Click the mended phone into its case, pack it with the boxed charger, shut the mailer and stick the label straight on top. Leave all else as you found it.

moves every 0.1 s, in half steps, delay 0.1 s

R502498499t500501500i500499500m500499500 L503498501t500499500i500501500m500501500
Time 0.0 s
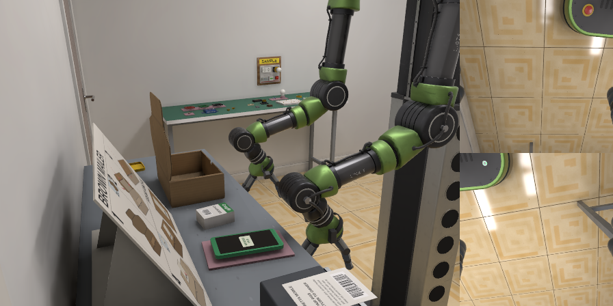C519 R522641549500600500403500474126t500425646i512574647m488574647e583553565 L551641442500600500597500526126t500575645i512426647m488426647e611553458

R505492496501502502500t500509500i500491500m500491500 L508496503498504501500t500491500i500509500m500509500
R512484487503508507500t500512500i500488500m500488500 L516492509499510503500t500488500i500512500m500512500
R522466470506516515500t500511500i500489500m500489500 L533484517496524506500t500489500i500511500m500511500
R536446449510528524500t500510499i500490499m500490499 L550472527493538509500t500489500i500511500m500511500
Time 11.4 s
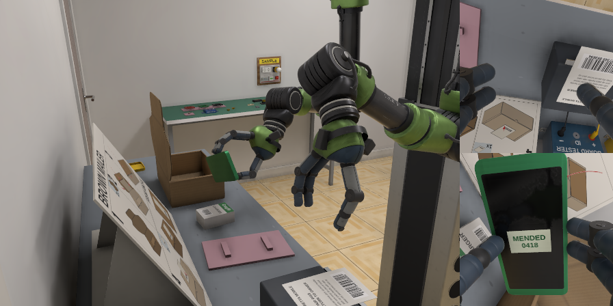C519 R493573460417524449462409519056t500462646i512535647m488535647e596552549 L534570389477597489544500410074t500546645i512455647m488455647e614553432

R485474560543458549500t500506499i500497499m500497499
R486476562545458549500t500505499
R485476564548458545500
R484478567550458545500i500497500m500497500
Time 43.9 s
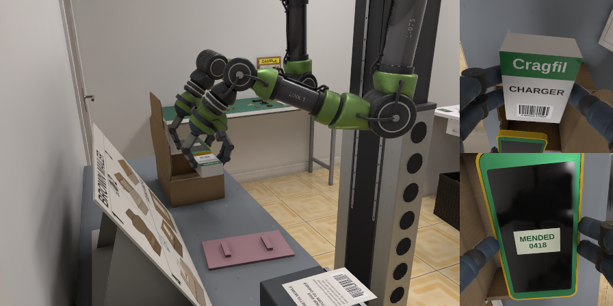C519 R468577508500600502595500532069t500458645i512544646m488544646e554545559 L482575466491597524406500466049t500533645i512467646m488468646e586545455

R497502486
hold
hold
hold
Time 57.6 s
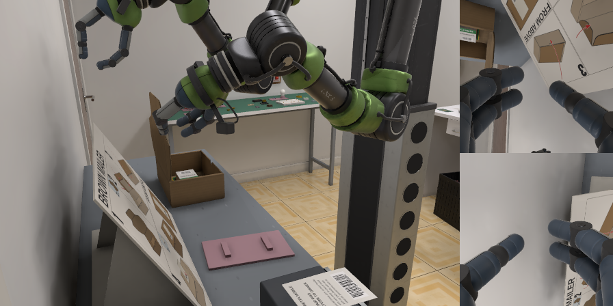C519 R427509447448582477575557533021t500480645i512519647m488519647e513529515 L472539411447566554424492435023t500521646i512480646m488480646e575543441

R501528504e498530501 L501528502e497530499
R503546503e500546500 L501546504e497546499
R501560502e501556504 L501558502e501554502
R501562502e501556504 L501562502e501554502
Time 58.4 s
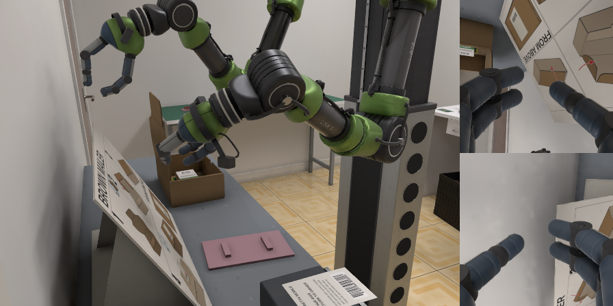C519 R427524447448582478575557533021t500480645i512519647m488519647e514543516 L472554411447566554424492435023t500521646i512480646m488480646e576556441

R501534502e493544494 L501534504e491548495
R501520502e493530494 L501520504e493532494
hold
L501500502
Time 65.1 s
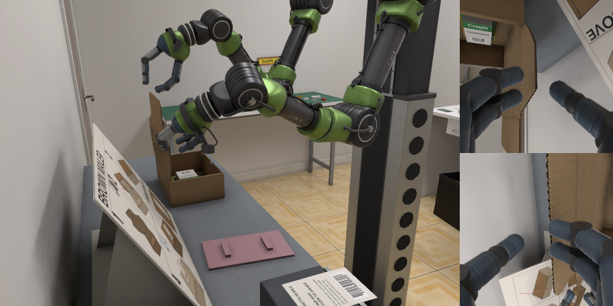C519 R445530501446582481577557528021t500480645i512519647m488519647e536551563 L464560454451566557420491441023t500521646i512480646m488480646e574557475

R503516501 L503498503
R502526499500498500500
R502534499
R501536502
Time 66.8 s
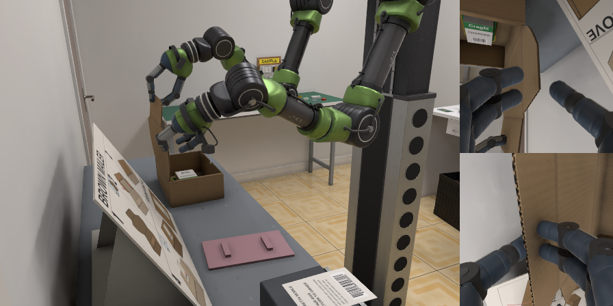C519 R448541501443579479575561527001t500491644i512509646m488508646e544557570 L464560454451566557420491441023t500521646i512480646m488480646e574557475

R551520520487500538500
R555528523483500543500i500481490
R553534524482500546500
R549540521484500545500
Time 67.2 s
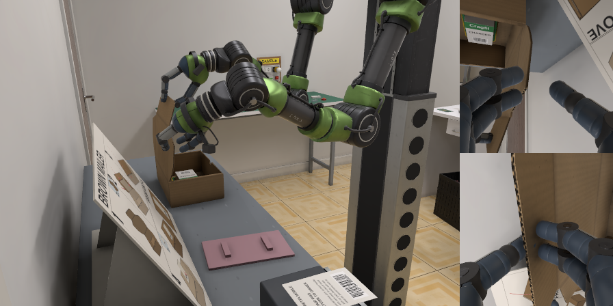C519 R455543504429566474562575522000t500491644i512508646m488508646e554563579 L464560454451566557420491441023t500521646i512480646m488480646e574557475

R540546519485500543500
R529550514487500542500
R520554512486500540500
R512556508487500542500
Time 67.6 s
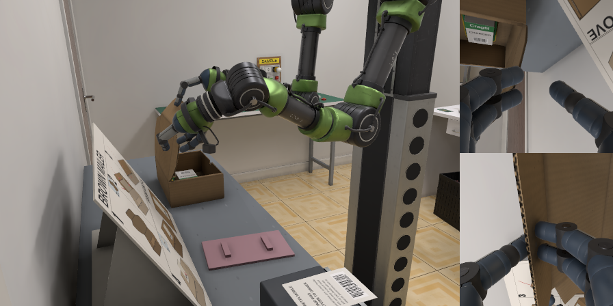C519 R463549507414540469538592513000t500492643i512507645m488507645e568567594 L464560454451566557420491441023t500521646i512480646m488480646e574557475

R505554507487500542500t500519490
R503552501485498543500
R497546499486498540500
R497540497487496538500t500514494i500485493m500485493
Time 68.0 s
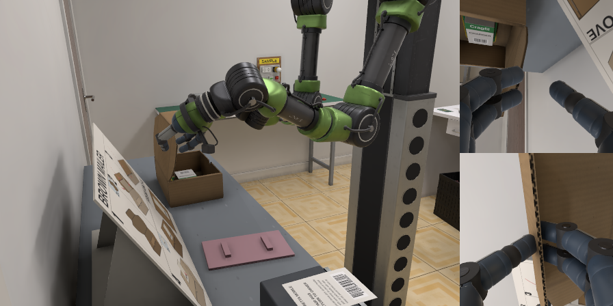C519 R463557507407515467514599505000t500494642i512507646m488507645e569567596 L464560454451566557420491441023t500521646i512480646m488480646e574557475

Rt500505498i500494497m500494497
R502508499499498507500t500499501i500500499m500500499
R505488502503500490500t500498500i500502499m500502499
R508474503506500483500t500497500i500503499m500503499
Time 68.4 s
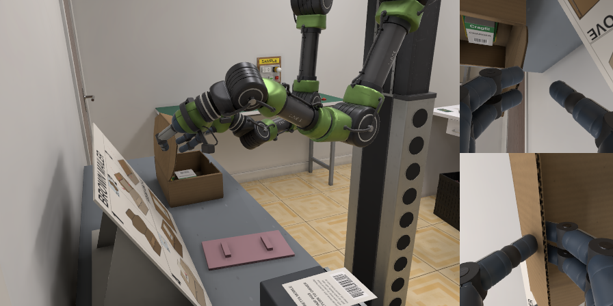C519 R463560507406501466501600500000t500493642i512508646m488508646e568567595 L464560454451566557420491441023t500521646i512480646m488480646e574557475

R509464505509500475500t500497499i500504500m500504500
R510458504510500472500t500491501i500509501m500509501
R510452504512500470500t500488502i500509501m500509501
R512448504511500468500t500488503
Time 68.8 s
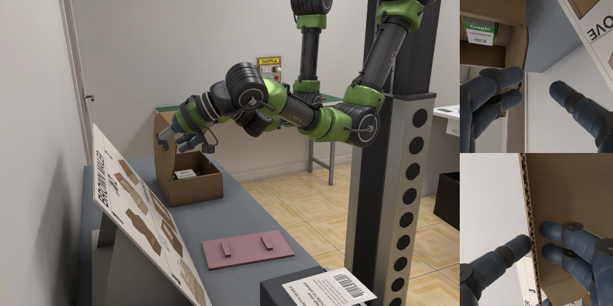C519 R464555508407515466515599505009t500486643i512513646m488513646e570567597 L464560454451566557420491441023t500521646i512480646m488480646e574557475

R519446505510498470500t500490502
R525448509509498475500
R526458516507498480500t500502500
R518466523505498481500t500506500i500501500
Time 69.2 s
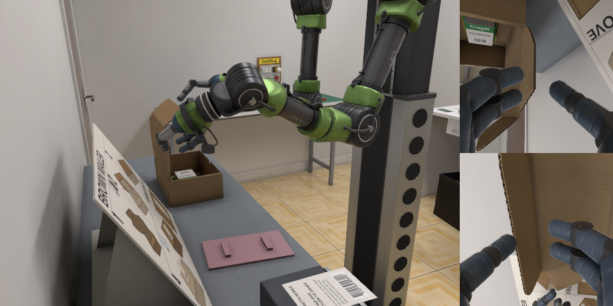C519 R466547508412534467532594511029t500473646i512519646m488519646e570567597 L464560454451566557420491441023t500521646i512480646m488480646e574557475

R496478543498496479500
R470486566494496474500
R454492579488494470500
R448494581486494469500
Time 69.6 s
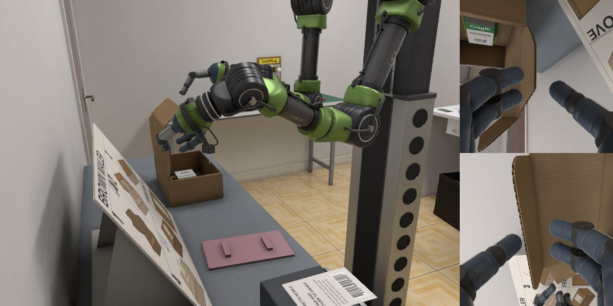C519 R465543516418546466545588512024t500478646i512520646m488519646e570567598 L464560454451566557420491441023t500521646i512480646m488480646e574557475

R448496579485492467500
R445498578485492467500
R442502577483490462500
R436508577480490456500
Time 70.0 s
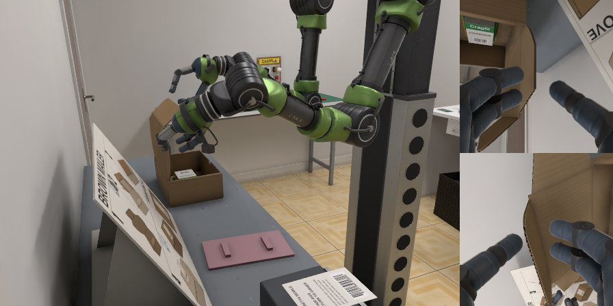C519 R457542528429556458559580507024t500479646i512520646m488519646e568567598 L464560454451566557420491441023t500521646i512480646m488480646e574557475

R429516576477488447500
R423526572474484439500
R424538556471482434500
R429548537468482431500
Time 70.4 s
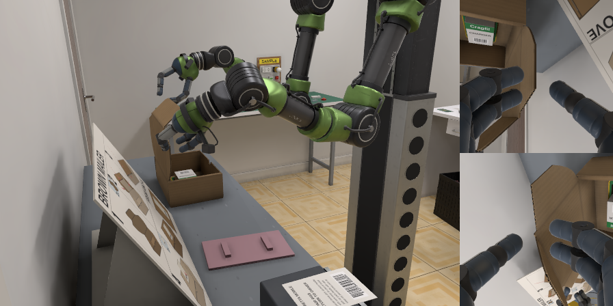C519 R445546541451568446580560502024t500479646i512520646m488519646e555565595 L464560454451566557420491441023t500521646i512480646m488480646e574557475

R442556510469484433500
R453558491473486438500
R469550482478488451500
R482536481486492465500
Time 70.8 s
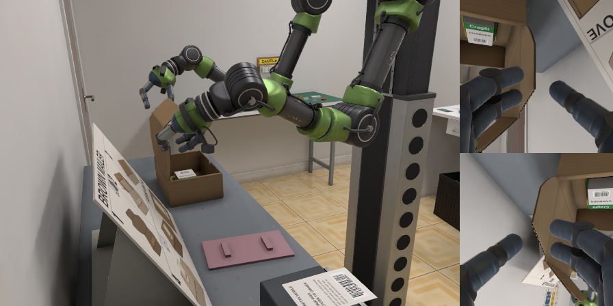C519 R433557543489569428598520505024t500479646i512520646m488519646e533558596 L464560455451566557420491441023t500521646i512480646m488480646e574557475

R493520488493496481500
hold
hold
R502498499
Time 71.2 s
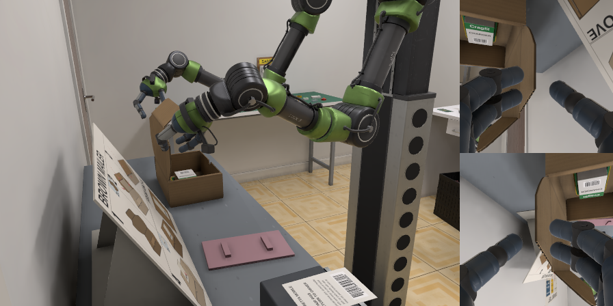C519 R432560541499566425599509507024t500479646i512520646m488519646e530557595 L464560454451566557420491441023t500521646i512480646m488480646e574557475

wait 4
R502498499
hold
hold
hold
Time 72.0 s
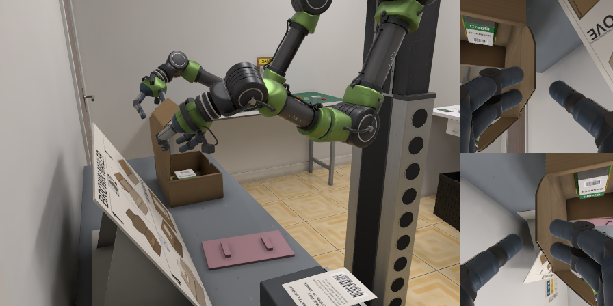C519 R432560541499566425599509507024t500479646i512520646m488519646e530557595 L464560454451566557420491441023t500521646i512480646m488480646e574557475

R503506492 L497504508
R502514484 L491512514
R504520477 L486518523
R505522474500502500500t500504500i500497500m500497500 L486522525t500495500i500504500m500503500
R507520475t500505500i500496500m500496500 L488520524m500504500
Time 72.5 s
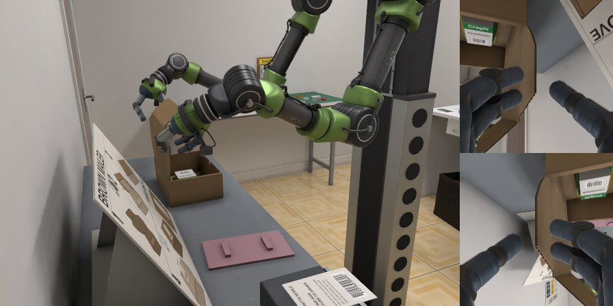C519 R432562539499566425599509507024t500479646i512520646m488519646e530557595 L462562456451566557420491441023t500521646i512480646m488480646e574557476

R509518479t500505500i500496500 L492518523t500495500i500505500m500504500
R507510486t500505500i500496500m500496500 L495510515t500494500i500505500m500504500
Rt500505500i500496500m500496500 Lt500495500i500505500m500504500
Rt500505500i500496500m500496500 Lt500494500i500505500m500504500
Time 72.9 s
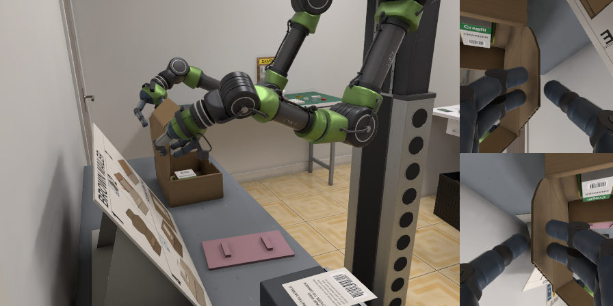C519 R433566534499566425599509506013t500485646i512515646m488515646e532558593 L460565460451566557420491441011t500514646i512486647m488485646e574558478

Rt500505500i500496500m500496500 Lt500494500i500505500m500504500
Rt500505500i500496500m500496500 Lt500494500i500505500m500504500
Rt500505500i500496500m500496500 Lt500498500i500505500m500504500
R505498502498502501500t500502500i500496500m500501500 L505500502500496500500t500498499i500501500m500501500
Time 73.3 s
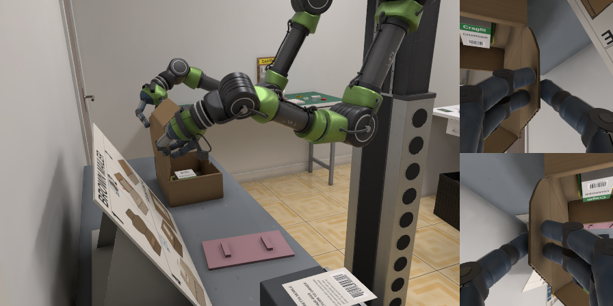C519 R433566534499566425599509506003t500491646i512511646m488511647e532558593 L460566460451566557420491441001t500508646i512491647m488488647e574558478

R508498503497508499500t500500499i500495500 L509500505503492501500t500493496i500504498m500504498
R517500504495518498500i500495500 L516500509505484502500t500487493i500508496m500508496
R524500506492526497500t500504498i500499499m500497499 L524500512508474503500t500484492i500511495m500511495
R533502506488536496500t500511496i500496498m500493498 L530500516512464504500
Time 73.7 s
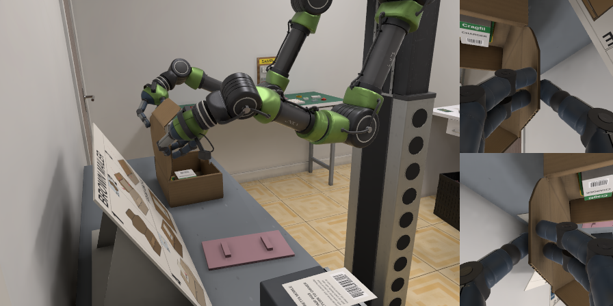C519 R434566535496565424600508501002t500490646i512507647m488513647e534559594 L461566461448565555423492437000t500507645i512492646m488489646e576559479

R539502506485542495500t500516493i500493496m500489496 L532502522515456505500m500511495
R541504501483548494500t500516492i500491495m500488495 L529504525516452507500t500486493
R541504494483552496500t500515493 L527502530514448507500m500512495
R540504488488558498500t500514493i500492496 L522502534511442506500
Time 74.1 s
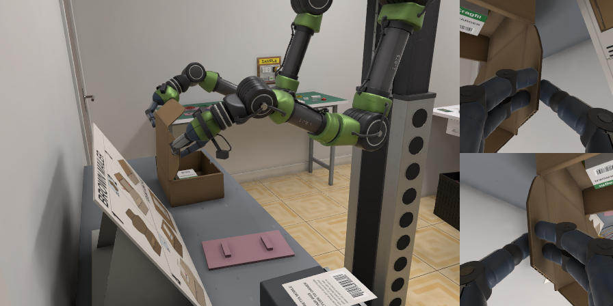C519 R439566536479560422597504478000t500493645i512506646m488511646e547563595 L466566463434560546440496420000t500507645i512493646m488489646e586563486

R540502482493564499500 L520502539507436506500
R539502478496564500500 L514502542503436503500
R533500476496560501500 L510502541501440504500
R528500474498552501500 L505500539501448502500
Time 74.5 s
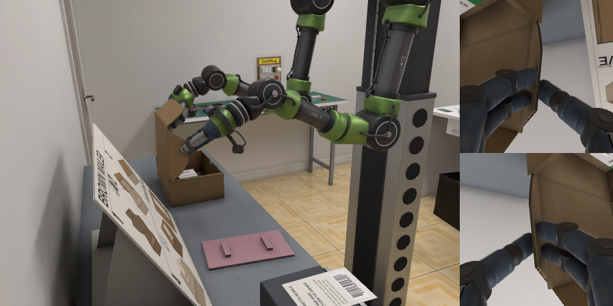C519 R446567534450556434580501441000t500494644i512508645m488510646e561566595 L470567469419556519476499403000t500506645i512493646m488490646e597566495

R526500473498542501500 L502500538501458502500
R523500471498526501500t500513494i500489496m500491496 L499500535501474502500
R521498472 L498500533i500511495m500509496
R517498474500504500500 L495498530500496500500
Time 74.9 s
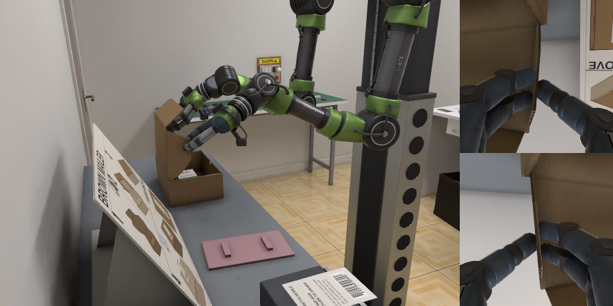C519 R449567530437555446565501424000t500494644i512509646m488508646e562566594 L470567474417555501498499400000t500506645i512492646m488491646e597566497

R516498474i500486494m500493497 L494500528
R513500480501500502500 L495500526501500502500
R514504481499498503500 L500504522500502504500t500487494i500515493m500506497
R520510490499498507500 L510510520497502508500
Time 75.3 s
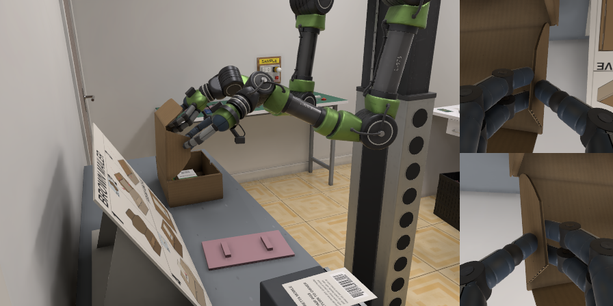C519 R451567527435555447563501423000t500493644i512511647m488507645e562566593 L469567478417555499501499400000t500506644i512489647m488492645e597566498

R526518496496498510500i500483492m500495498 L518518519496502510500
R533528502495498515500 L526528517493502516500
R536536505495498519500 L533536517492502518500i500518492m500505498
R538548509494498522500 L536546514491502521500
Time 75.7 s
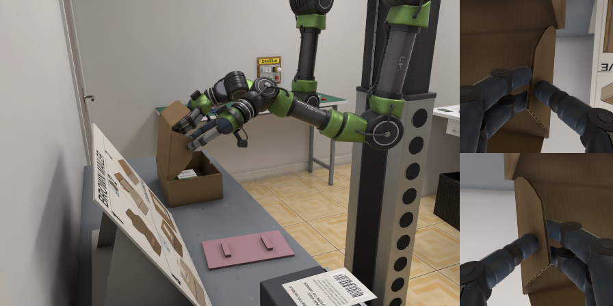C519 R454569527432550446563502422000t500494644i512512648m488507645e567567596 L472569481413550498501497400000t500506644i512488648m488493645e602567498

R537554511492498523500 L535552512491502521500
R530558512494496522500 L532554509491502521500t500488495i500520491
R524558512495496519500t500511495i500480490m500496498 L526554505493502520500
R517552510496498517500 L518548501494502517500
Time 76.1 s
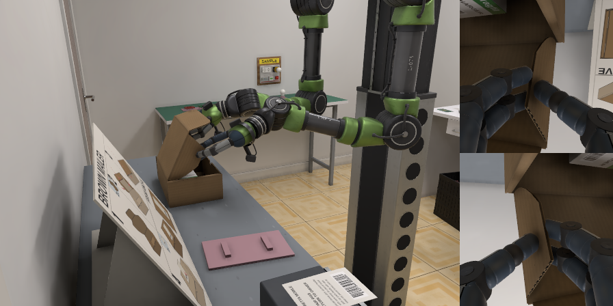C519 R460576529426537444562507422000t500494644i512512648m488507645e576567604 L478576482408538495502492400000t500506644i512488648m488493645e614567498

R514546507496498512500 L513542501494502513500
R508534503 L507526501
L503514501497500503500
R502512499502500499500t500510497i500480489m500494498
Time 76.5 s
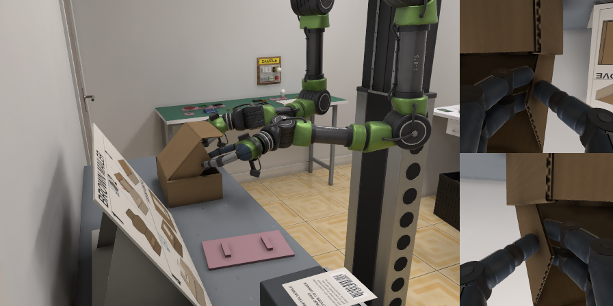C519 R462582531423528442562511422000t500495643i512512648m488508645e580567607 L481583482404529495502489401000t500506645i512489648m488493645e619567497

hold
R501508497 Li500519490
R500500500500500500500
hold
